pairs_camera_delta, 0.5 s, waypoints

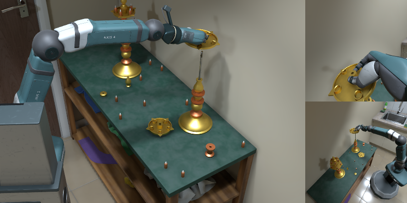R 182 -247 1553, 35 -9 93, 91 27 -32, 9, tips 17 29 124, 15 62 125, 7 45 63. Base. Camera 1253, 0 -76 -65

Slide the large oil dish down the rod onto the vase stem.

position x=+8 y=+23 z=-4 rotation rx=+0.0 ry=+0.4 rz=+0.2 grip=-9 thumb thumb_x=+4 thumb_y=+21 thumb_z=-7 index index_x=+3 index_y=-20 index_z=-7 middle middle_x=+0 middle_y=+0 middle_z=+0 | base forward=+0 left=+0 turn_left=+0.0
